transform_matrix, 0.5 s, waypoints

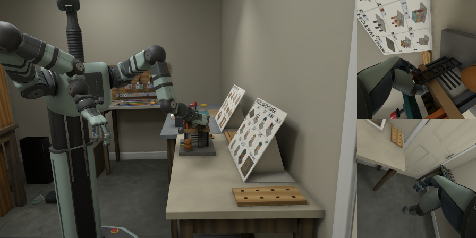R 424 -138 1002, -1 1 -100, 100 -1 -1, 52, tips 12 7 105, 20 71 105, 5 72 106, -9 34 55. L 421 427 934, -53 62 -57, -76 -65 -1, 28, tips 13 -11 105, 12 -68 106, 5 -36 62, -8 -34 55. Base. Camera 1231 -614 1267, -66 72 -22, 74 67 -4
right matrix: 0.008 1.000 -0.010 0.424 1.000 -0.008 0.010 -0.138 0.010 -0.010 -1.000 1.002; gripper: 0.052; thumb: 0.012 0.007 0.105; index: 0.020 0.071 0.105; middle: 0.005 0.072 0.106; ring: -0.009 0.034 0.055
left matrix: 0.376 -0.759 -0.532 0.421 -0.431 -0.651 0.624 0.427 -0.820 -0.006 -0.572 0.934; gripper: 0.028; thumb: 0.013 -0.011 0.105; index: 0.012 -0.068 0.106; middle: 0.005 -0.036 0.062; ring: -0.008 -0.034 0.055
base: 0.000 0.000 0.000

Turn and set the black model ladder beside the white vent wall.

right matrix: 0.008 1.000 -0.011 0.424 1.000 -0.008 0.009 -0.138 0.009 -0.011 -1.000 1.002; thumb: 0.012 0.006 0.105
left matrix: 0.376 -0.759 -0.532 0.438 -0.431 -0.651 0.624 0.404 -0.820 -0.006 -0.572 0.956; gripper: 0.029; thumb: 0.012 -0.011 0.105; index: 0.012 -0.067 0.106
